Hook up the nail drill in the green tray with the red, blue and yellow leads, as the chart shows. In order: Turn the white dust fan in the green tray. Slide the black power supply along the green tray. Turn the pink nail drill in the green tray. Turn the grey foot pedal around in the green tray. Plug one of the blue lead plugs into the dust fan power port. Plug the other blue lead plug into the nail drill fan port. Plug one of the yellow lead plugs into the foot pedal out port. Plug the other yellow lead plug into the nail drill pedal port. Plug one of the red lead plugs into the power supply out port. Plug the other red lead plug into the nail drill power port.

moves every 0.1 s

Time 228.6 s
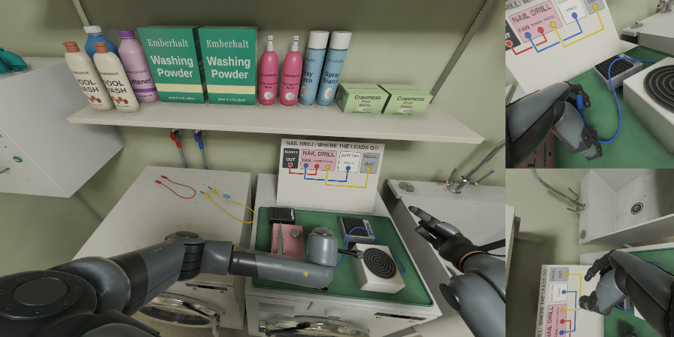C542 R617613332460504591569567527016t517524624i526570625m506544575r487540567e605604193 L568668329527596489482494402028t517484608i527423609m506456575r487460567e460610299

L496496502508515509500
L496496502508515509500
L496497501507515509500
L496497501507515509500e500488513
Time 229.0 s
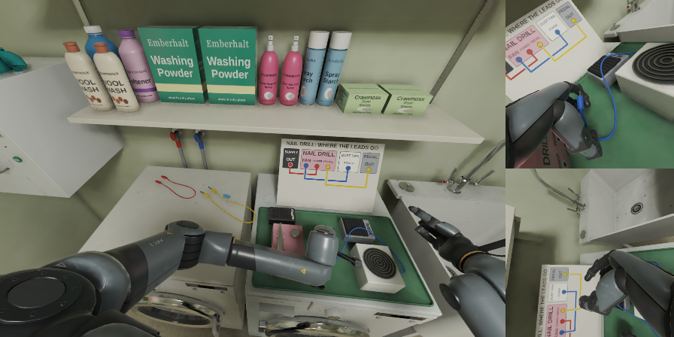C542 R617613332460504591569567527016t517524624i526570625m506544575r487540567e605604193 L565667330512599496461501408028t517484608i527423609m506456575r487460567e460606304

L496497502507513509500e501488512
L497497501506511507500e501491509
L498498501504507504500
hold
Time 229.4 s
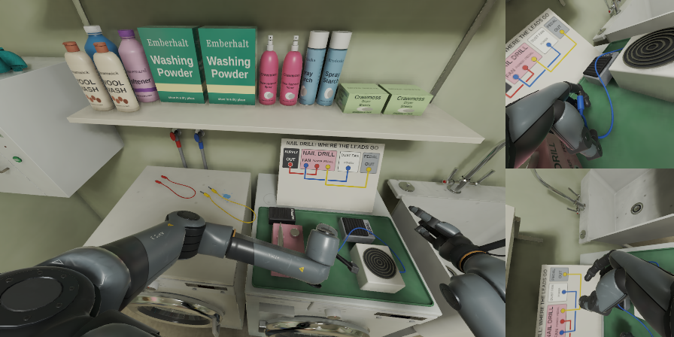C542 R617613332460504591569567527016t517524624i526570625m506544575r487540567e605604193 L564666331503600503448504414028t517484608i527423609m506456575r487460567e460602308

hold
hold
hold
L501505500t500505505i500495505
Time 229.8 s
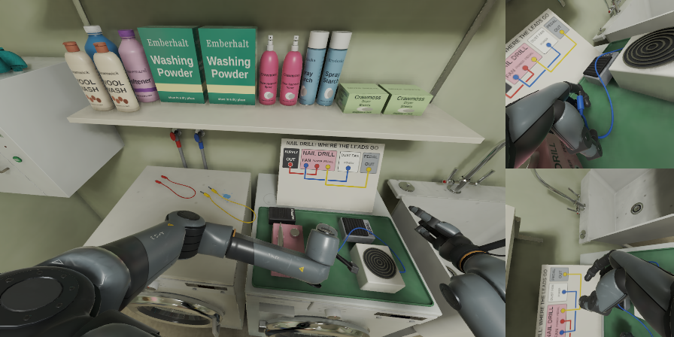C542 R617613332460504591569567527016t517524624i526570625m506544575r487540567e605604193 L564666331503600503448504414028t517484608i527423609m506456575r487460567e460602308

L501509501t500510512i501489513
L501511502t500513515i501490515
L501511503i500494509
L501509502i500496504
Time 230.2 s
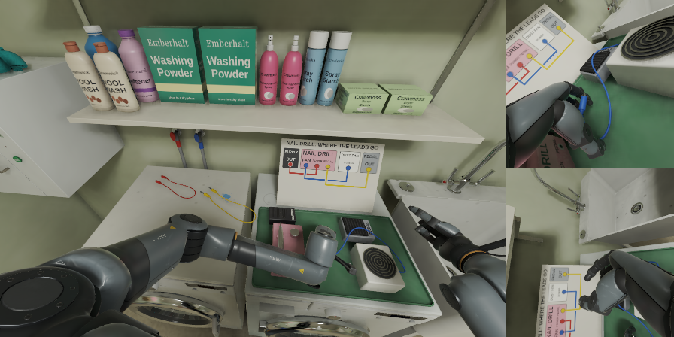C542 R617613332460505591569567527016t517524624i526570625m506544575r487540567e605604193 L565671332503600503449504414047t517498623i527411624m506456575r487460567e461603306

L501506501500500500500i500497501
L501503501t500501500
hold
hold
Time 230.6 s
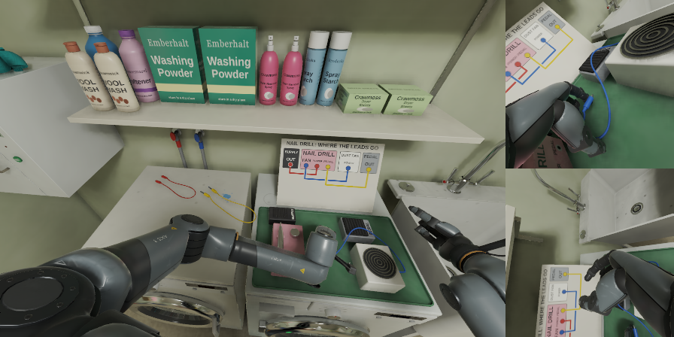C542 R617613332460504591569567527016t517524624i526570625m506544575r487540567e605604193 L565672332503600503448504414050t516499623i528409625m506456575r487460567e462604306

hold
hold
hold
hold
L496494501t501496498i500504497
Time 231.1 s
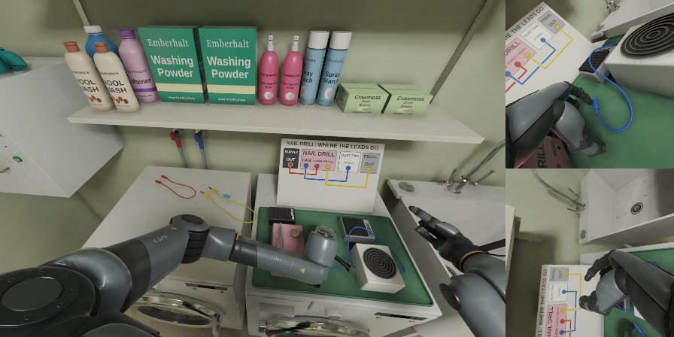C542 R617613332460504591569567527016t517524624i526570625m506544575r487540567e605604193 L565672332503600502448504414050t516499623i528409625m506456575r487460567e462604306

L493486503500501500500t501491491i500509489
L495483506500508500500t500487485i499512484
L500485507500516500500t500489487i499510488e490483516
L504489508500523501500t500491492i499510494
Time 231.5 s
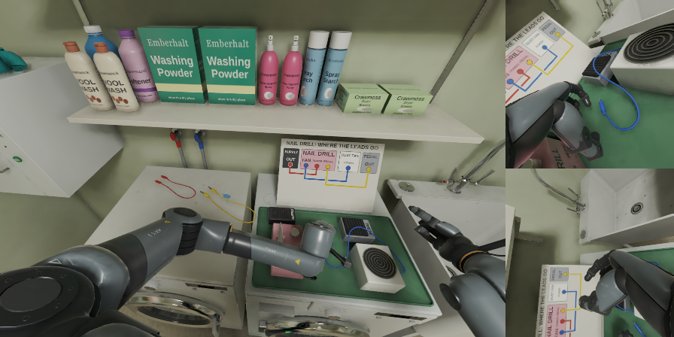C542 R617613332460504591569567527016t517524624i526570625m506544575r487540567e605604193 L564666334503600502439504421030t517485610i527422610m506456575r487460567e458600310

L507492508500527501500t500490497i499510498
L509495508499529500500t500498499i500502499
L509496507499529500500t500497499i500503499m500500498r500500498
L508499506499529500500t500499500i500503500m500501500r500501500e511468517
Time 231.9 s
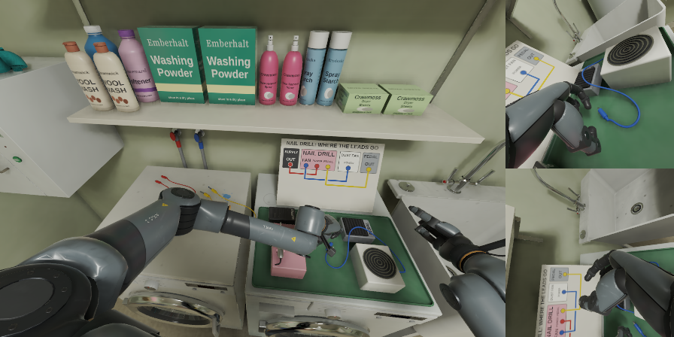C542 R617613332460505591569567527016t517524624i526570625m506544575r487540567e605604193 L567663337503600501412503453020t517479607i526429609m506456574r487460566e457590317

L507503505499529500500t500498500r500500501
L507504504499527500500t500497500m500500501r500500501
L506504504499523500500t500499500i500502500e525471507
L506503505500521500500t500498500i500500501e523483501
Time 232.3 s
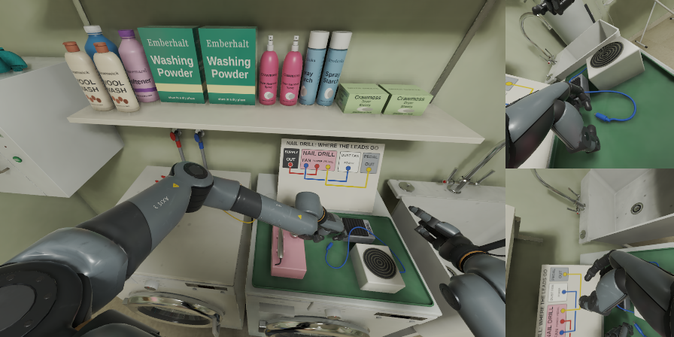C542 R617613332460505591569567527016t517524624i526570625m506544575r487540567e605604193 L570665339503600499401503490015t517476607i526433609m506456575r487460567e466576322

L506503503500522500500i500502500
L507503501499522500500i500499500
L506503501499521500500
L505503501500520500500
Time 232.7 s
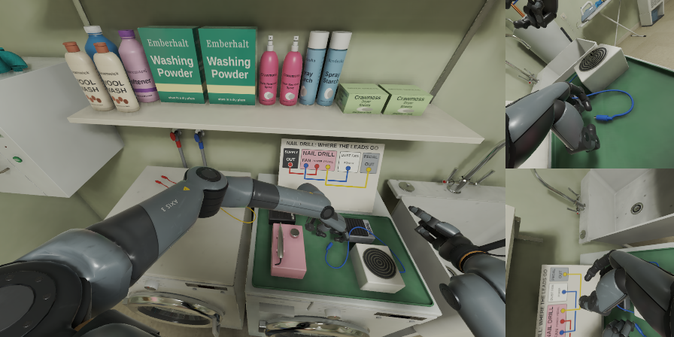C542 R617613332460505591569567527016t517524624i526570625m506544575r487540567e605604193 L573667341504600498402504521014t517475607i526433609m506456575r487460567e475579319

L503502501500514500500
hold
hold
hold
